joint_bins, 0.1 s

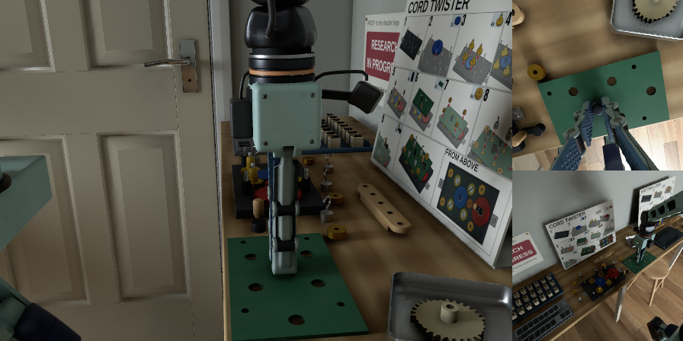R joints 13 25 -10 108 6 48 -26, 460 -165 29, 0 0 -100, 0 -100 0, 17. Torso joints 282. Base. Camera 401 -610 261, 7 95 -30, 100 -8 -2

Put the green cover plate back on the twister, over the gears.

128 124 128 127 127 133 129 0 128 128 128 128
